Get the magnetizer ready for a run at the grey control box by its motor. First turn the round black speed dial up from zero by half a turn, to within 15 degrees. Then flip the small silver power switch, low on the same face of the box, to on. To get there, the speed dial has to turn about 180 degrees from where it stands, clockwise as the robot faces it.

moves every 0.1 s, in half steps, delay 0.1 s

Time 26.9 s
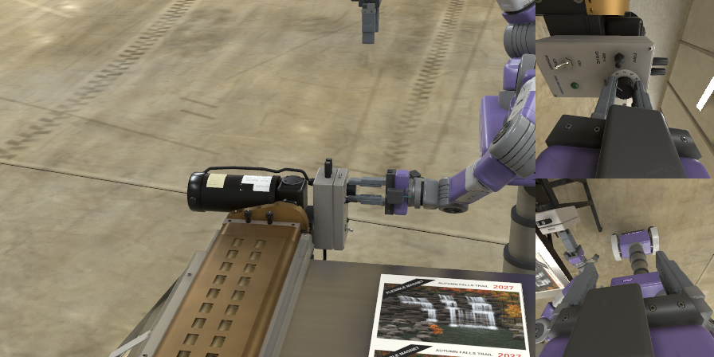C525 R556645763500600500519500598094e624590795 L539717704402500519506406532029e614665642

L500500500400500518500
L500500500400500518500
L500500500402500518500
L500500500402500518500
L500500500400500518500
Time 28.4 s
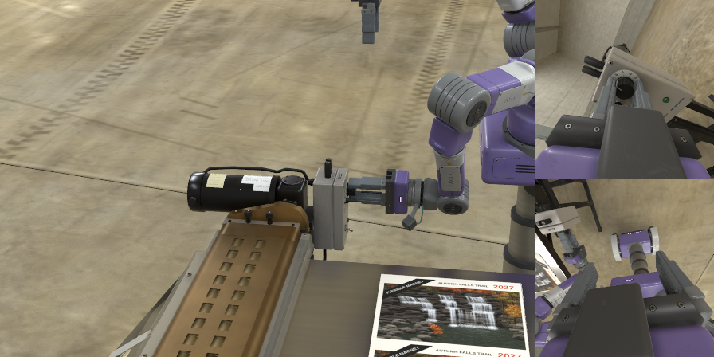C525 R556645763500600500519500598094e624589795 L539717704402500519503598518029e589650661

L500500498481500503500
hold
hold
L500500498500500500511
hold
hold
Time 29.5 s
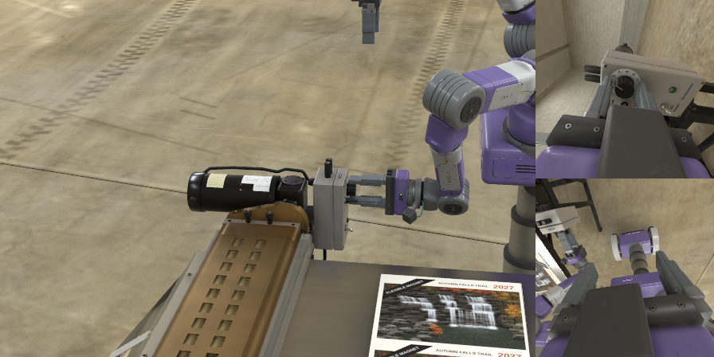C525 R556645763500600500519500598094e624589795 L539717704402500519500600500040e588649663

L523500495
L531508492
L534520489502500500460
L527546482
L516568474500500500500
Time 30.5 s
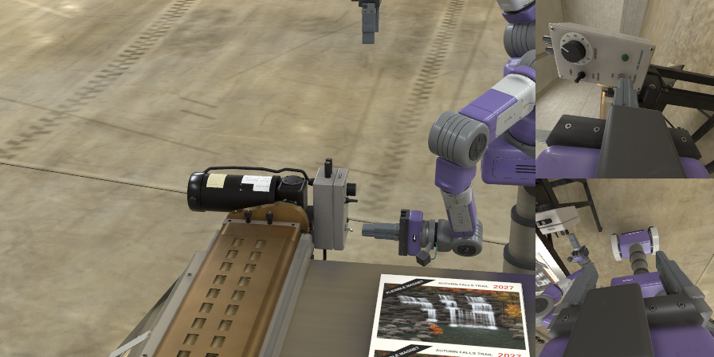C525 R556645763500600500519500598094e624589795 L546740695402500519500600500000e591670659

L480522497
L475510502
L475502506
L479496505
L483496504
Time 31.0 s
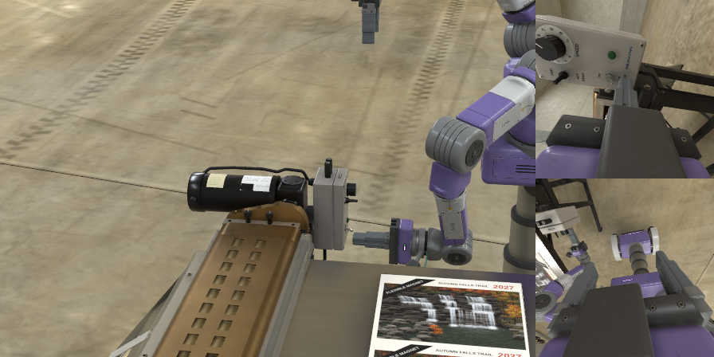C525 R556645763500600500519500598094e624589795 L540744695402500519500600500000e590673661

hold
hold
hold
L500494500
L500488500
L500486500
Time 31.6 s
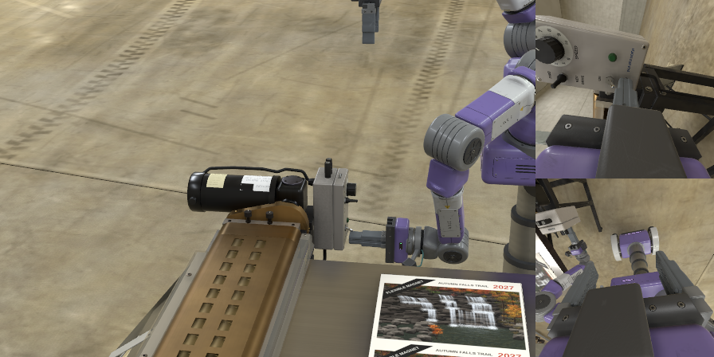C525 R556645763500600500519500598094e624589795 L539743695402500519500600500000e589672662

L500486500
L498486500
L498486500
L498486500
Le505498495
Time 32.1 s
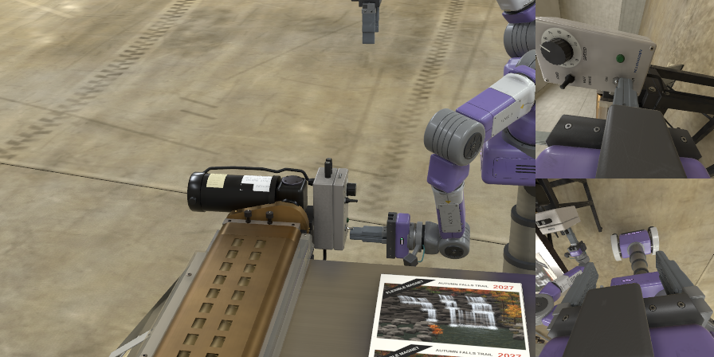C525 R556645763500600500519500598094e624589795 L539740695402501519501600500000e589669661

hold
L500498500
hold
hold
L519500497500500500500
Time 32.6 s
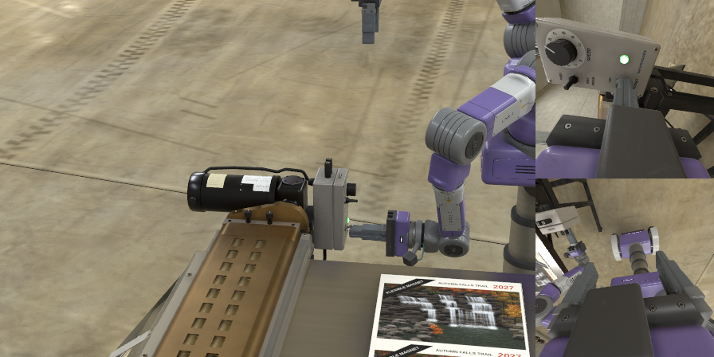C525 R556645763500600500519500598094e624590795 L539739695402500519500600500000e589668660

L538500491500500498540
L560500489499498494540
L568500488499500494540
L569498486499500494540e537500467
L560498489499500496540e544498460
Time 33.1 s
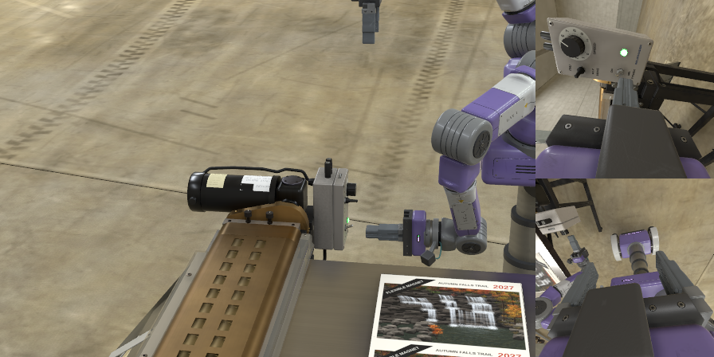C525 R556645763500600500519500598094e624590795 L550739693402504519504600499006e592668657

L546496491499500496540
L531498494500500498540
L514498498500500500540
L504502501500500500530
hold
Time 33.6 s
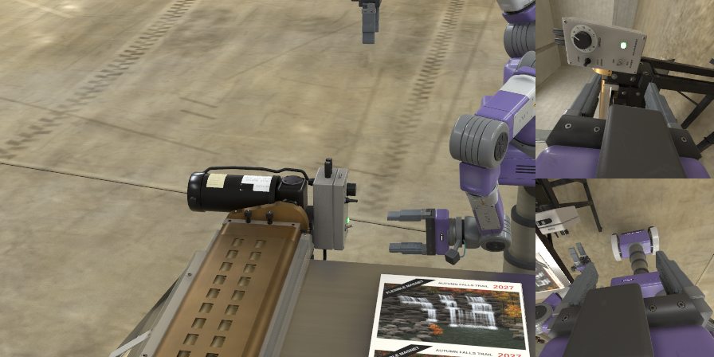C525 R556645763500600500519500598094e624590795 L561738691402507518507600499078e599668652

hold
L500500500
hold
hold
hold
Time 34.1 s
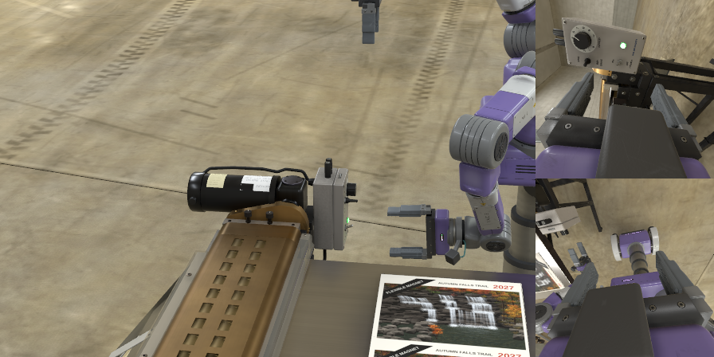C525 R556645763500600500519500598094e624590795 L561739691402507518507600499094e599668652

hold
hold
hold
hold
hold
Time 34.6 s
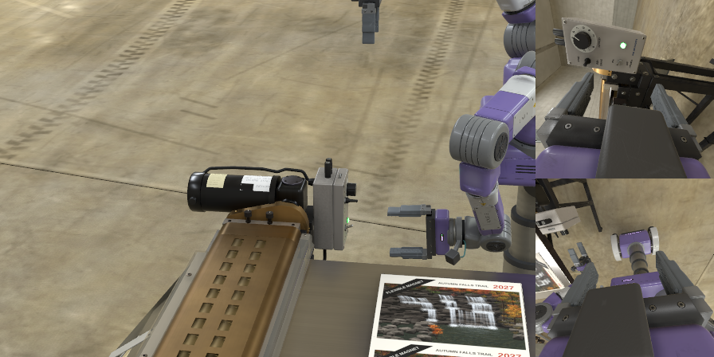C525 R556645763500600500519500598094e624590795 L561739691402507518507600499094e599668652

done
